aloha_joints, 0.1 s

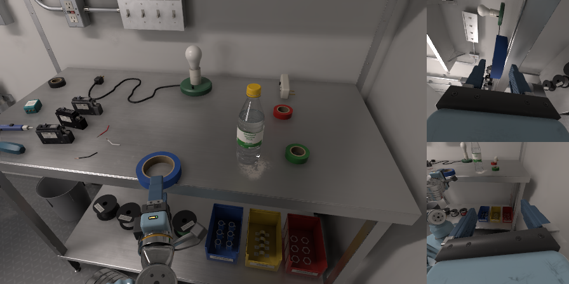R joints 16 -43 -19 115 48 86 86, 241 -293 971, 65 73 -21, 76 -63 17, 94. L joints 28 -51 63 142 113 -75 13, 255 258 912, 45 89 0, 0 0 -100, 52. Torso joints 247. Camera 156 -131 1382, 42 63 -65, 82 -57 -3
[0.486, -0.891, 1.100, 2.480, 1.966, -1.318, 0.228, 0.55, 0.285, -0.752, -0.323, 2.002, 0.838, 1.504, 1.495, 1.00, 0.247]

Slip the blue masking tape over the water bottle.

[0.489, -0.882, 1.069, 2.494, 1.931, -1.296, 0.241, 0.55, 0.285, -0.752, -0.323, 2.002, 0.837, 1.504, 1.495, 1.00, 0.247]
